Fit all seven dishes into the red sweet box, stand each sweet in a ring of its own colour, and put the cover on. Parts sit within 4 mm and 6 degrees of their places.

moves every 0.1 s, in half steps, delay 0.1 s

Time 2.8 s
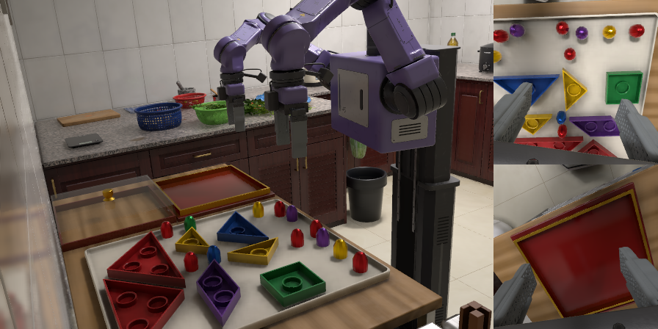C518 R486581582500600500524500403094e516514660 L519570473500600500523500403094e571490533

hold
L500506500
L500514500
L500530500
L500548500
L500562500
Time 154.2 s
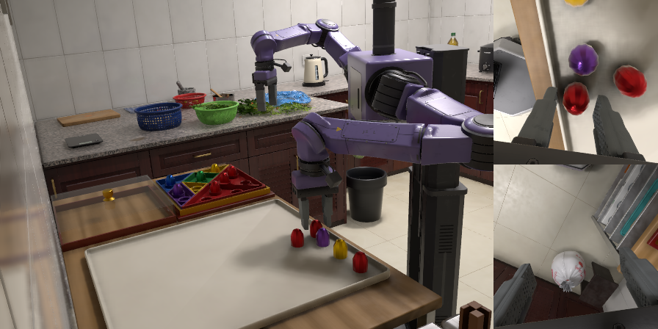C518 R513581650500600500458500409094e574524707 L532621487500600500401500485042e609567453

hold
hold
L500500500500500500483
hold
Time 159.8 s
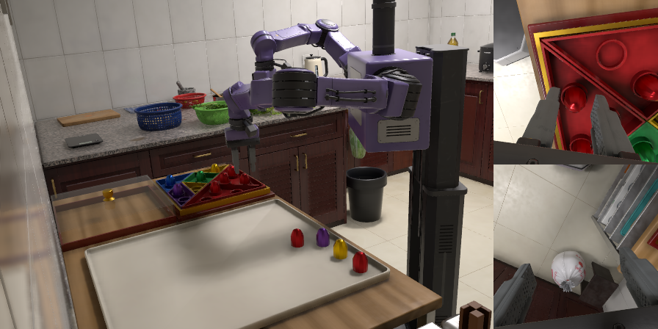C518 R512582650500600500458500409094e574524707 L491611566500600500401500485037e523542491

L543496365e578510386
L544500357498500499505e592518384
L546500355e605524387
L547500354e617530394
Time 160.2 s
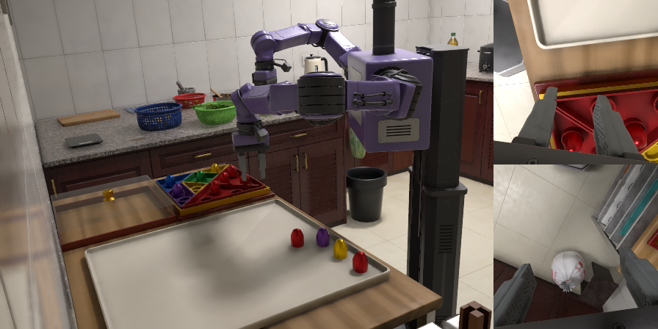C518 R512582649500600500458500409094e574524707 L497610545499600500401500485042e535543474

L547500354e628534402
L547502354e638540413
L547500354
L547502354
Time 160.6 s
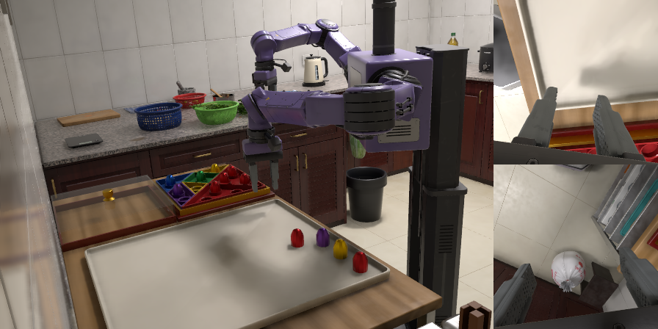C518 R513582650500600500458500409094e574524707 L505610522500600501401500484042e555548458

L548502352
L547502354
L546502355
L542504363
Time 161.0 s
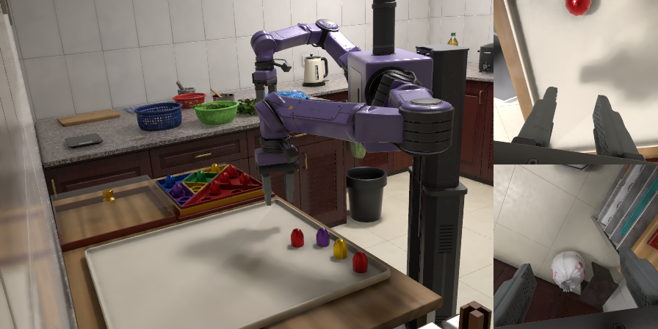C518 R513581650500600500458500409094e574524707 L513610499500600500401500484042e578556450

L537510382
L532516405
L521518435
L513518462
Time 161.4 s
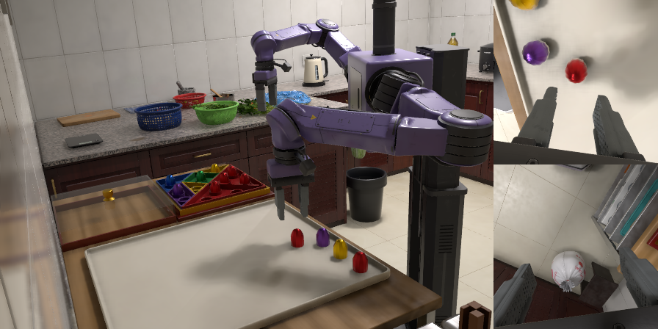C518 R513581649500600500458500409094e574524707 L519612481500600500401500484042e596563450

L505512481
hold
hold
L501500498
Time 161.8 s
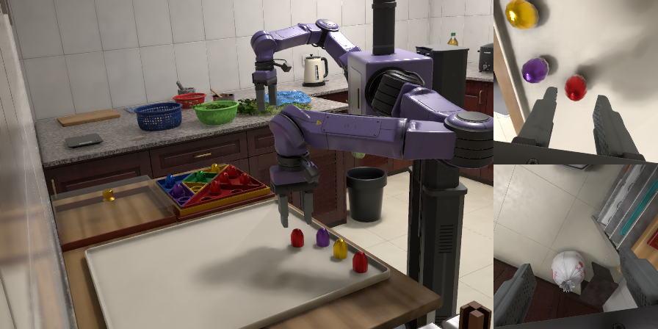C518 R513581650500600500458500409094e574524707 L520614477500600500401500484042e599565451

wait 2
L500506500
L500514500502500501500
L500524500
L500532500
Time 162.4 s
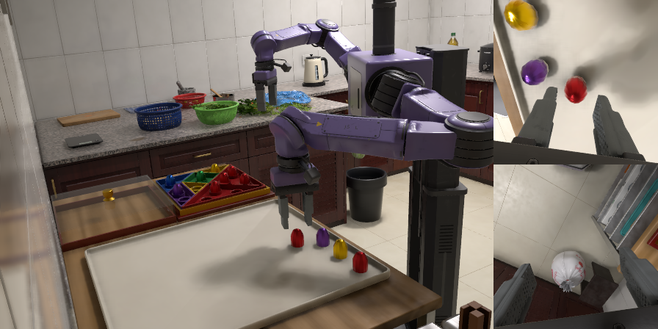C518 R513581650500600500458500409094e574524707 L520615477500600500401500484042e599565451

L500534500
L500530500
L500524500
L500516500
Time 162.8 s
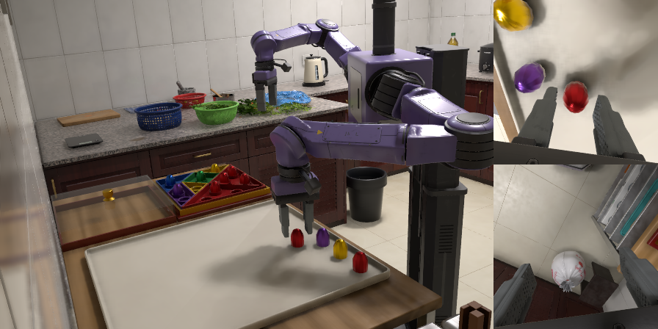C518 R513581650500600500458500409094e574524707 L520620477500600500401500484042e600565451

hold
hold
hold
L500500500500500500483
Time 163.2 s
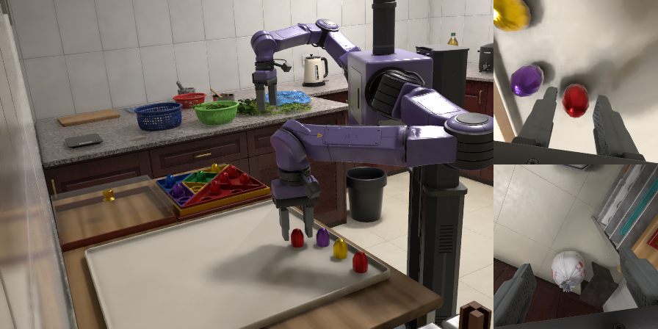C518 R513581650500600500458500409094e574524707 L520622477500600500401500484042e600565451

hold
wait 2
L499498502
L495490506
L488476516
